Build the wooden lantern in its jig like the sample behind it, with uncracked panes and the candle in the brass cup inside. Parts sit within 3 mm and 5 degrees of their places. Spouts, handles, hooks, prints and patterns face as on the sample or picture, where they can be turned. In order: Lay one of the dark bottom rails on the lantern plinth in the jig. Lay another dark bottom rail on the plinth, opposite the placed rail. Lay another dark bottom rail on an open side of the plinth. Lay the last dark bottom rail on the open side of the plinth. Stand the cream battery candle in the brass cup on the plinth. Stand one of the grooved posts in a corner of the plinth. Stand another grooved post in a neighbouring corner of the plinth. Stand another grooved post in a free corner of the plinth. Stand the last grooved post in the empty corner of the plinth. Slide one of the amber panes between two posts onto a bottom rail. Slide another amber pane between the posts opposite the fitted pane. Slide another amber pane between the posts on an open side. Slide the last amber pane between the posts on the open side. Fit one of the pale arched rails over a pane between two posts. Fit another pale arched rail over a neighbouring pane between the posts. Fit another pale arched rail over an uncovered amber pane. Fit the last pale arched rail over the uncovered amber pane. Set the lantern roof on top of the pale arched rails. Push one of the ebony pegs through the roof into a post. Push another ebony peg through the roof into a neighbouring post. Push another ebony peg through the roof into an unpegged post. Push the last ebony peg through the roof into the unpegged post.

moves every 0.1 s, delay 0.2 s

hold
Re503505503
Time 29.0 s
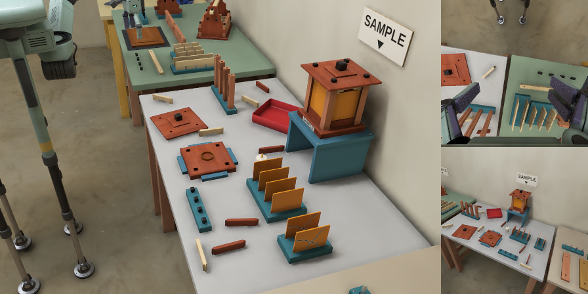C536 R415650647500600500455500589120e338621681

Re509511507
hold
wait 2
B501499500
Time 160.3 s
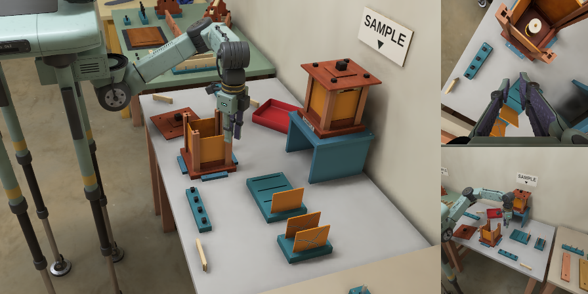C536 R516668489499600500545500589019e490626574

R549522460500469498500e509512448
R549521460500469498500e506514443
R547521461499470499500e502516441
R540519467499475499500e498516445
R531516475500481498500e494514454
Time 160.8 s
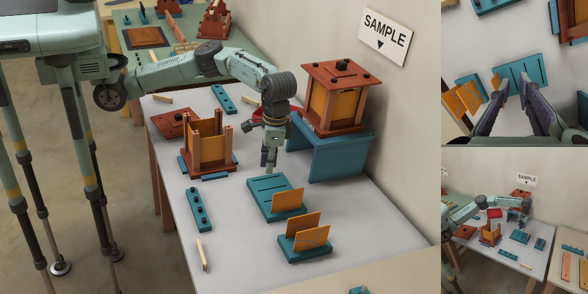C536 R542679468499600500489500599019e495634543

R519511485500488498500
R508507494500495498500
R503504499
hold
hold
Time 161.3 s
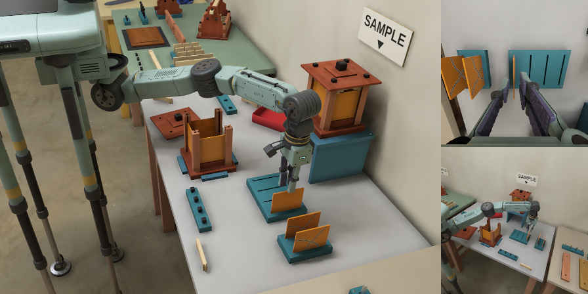C536 R551684461500600500470500595019e494639529

hold
R501505499500499500500
R501510499
R500516499
R500518500
R500516500
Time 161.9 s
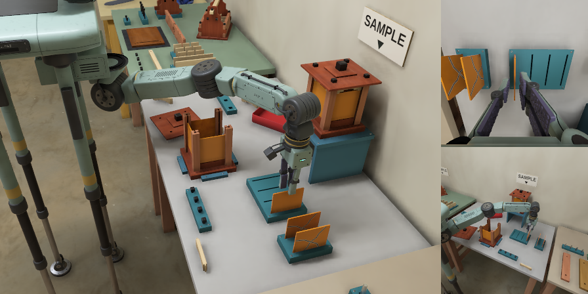C536 R551687460500600500470500595019e494641529

R500510500
R500505500
hold
hold
R500500500500500500481
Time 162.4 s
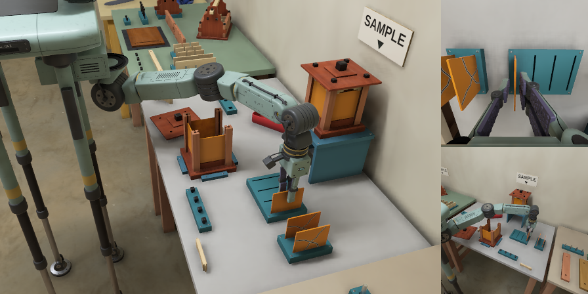C536 R551693461500600500469500595019e495643531

hold
hold
hold
hold
hold
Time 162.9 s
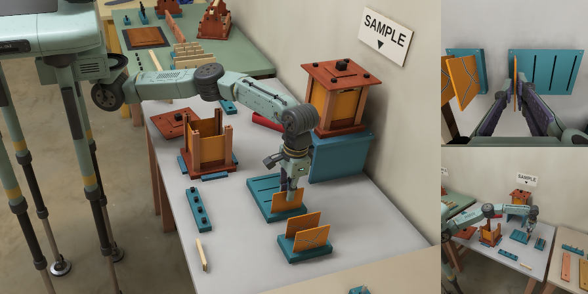C536 R551693461500600500469500595003e495643531

hold
hold
hold
hold
R500497500
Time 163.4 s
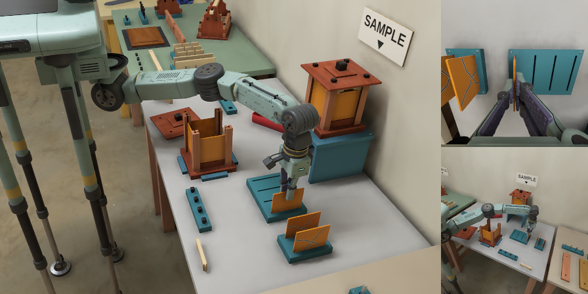C536 R551693461500600500470500595002e495643531

R500492500
R499485500
R499479500
R498472503500502500500
R495467508500506500500e496481505
